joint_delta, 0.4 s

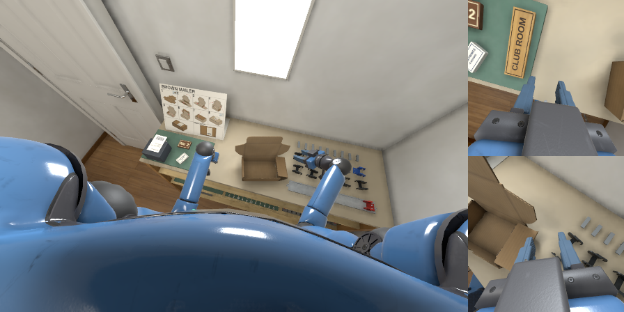R joints 27 2 97 41 -80 -72, 529 -285 1002, 55 44 -71, 68 -73 7, 45. L joints -7 -6 107 -5 -87 4, 450 194 954, 25 7 -97, -3 -100 -8, 40. Torso joints 845. Base. Head 9 63. Camera 92 9 1751, 45 7 -89, 15 -99 0

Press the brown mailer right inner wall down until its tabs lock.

R501477475555543665500 L215447522292601847500
